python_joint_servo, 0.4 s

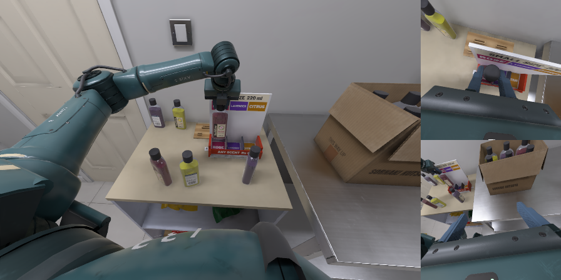R joints 97 132 -53 115 -44 83 -26, 225 -468 410, 74 34 -59, 40 -92 -3, 110. L joints 93 32 -81 93 -117 93 75, 581 158 240, 48 15 -86, 29 -96 0, 32. Torso joints 373. Base. Head 20 42. Camera 108 29 507, 69 25 -68, 34 -94 0
right.servo_j([1.693, 2.305, -0.929, 2.012, -0.776, 1.448, -0.448])
right.gripper.move(0.110)
left.servo_j([1.617, 0.558, -1.410, 1.623, -2.037, 1.630, 1.303])
left.gripper.move(0.032)
torso.move(0.373)
base.move(0.000, 0.000, 0.000)
head.move(0.348, 0.741)

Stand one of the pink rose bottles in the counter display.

left.servo_j([1.584, 0.556, -1.424, 1.594, -2.058, 1.591, 1.289])
left.gripper.move(0.000)
